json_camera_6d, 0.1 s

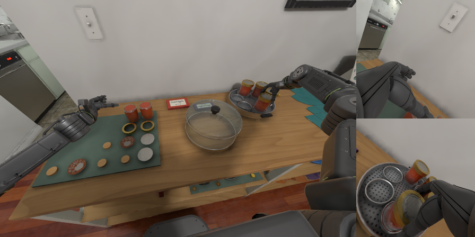R 507 -122 678, 0 71 71, -4 -71 71, 81, tips 12 -11 103, 20 90 104, 5 90 105, -9 34 54, -19 34 48. L -312 -80 544, 56 -34 76, 81 41 -41, 81, tips 12 10 103, 18 -89 104, 3 -90 105, -11 -90 102, -24 -88 85. Base. Head -11 45. Camera 1283, 0 -71 -71
{"right": {"position": [0.507, -0.122, 0.678], "rotation": [-0.999, 0.028, -0.026, -0.038, -0.707, 0.706], "gripper": 0.081, "thumb": [0.012, -0.011, 0.103], "index": [0.020, 0.090, 0.104], "middle": [0.005, 0.090, 0.105], "ring": [-0.009, 0.034, 0.054], "little": [-0.019, 0.034, 0.048]}, "left": {"position": [-0.312, -0.080, 0.544], "rotation": [0.171, -0.844, -0.508, 0.812, 0.413, -0.412], "gripper": 0.081, "thumb": [0.012, 0.010, 0.103], "index": [0.018, -0.089, 0.104], "middle": [0.003, -0.090, 0.105], "ring": [-0.011, -0.090, 0.102], "little": [-0.024, -0.088, 0.085]}, "base": [0.000, 0.000, 0.000], "head": [-0.192, 0.785]}

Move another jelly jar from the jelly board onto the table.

{"right": {"position": [0.507, -0.124, 0.675], "rotation": [-0.999, 0.028, -0.026, -0.038, -0.707, 0.706], "gripper": 0.081, "thumb": [0.012, -0.011, 0.103], "index": [0.020, 0.089, 0.104], "middle": [0.005, 0.089, 0.105], "ring": [-0.009, 0.034, 0.055], "little": [-0.018, 0.034, 0.048]}, "left": {"position": [-0.312, -0.075, 0.551], "rotation": [0.171, -0.844, -0.508, 0.812, 0.413, -0.412], "gripper": 0.081, "thumb": [0.012, 0.010, 0.104], "index": [0.018, -0.090, 0.104], "middle": [0.003, -0.089, 0.106], "ring": [-0.010, -0.089, 0.102], "little": [-0.023, -0.088, 0.086]}, "base": [0.000, 0.000, 0.000], "head": [-0.191, 0.785]}
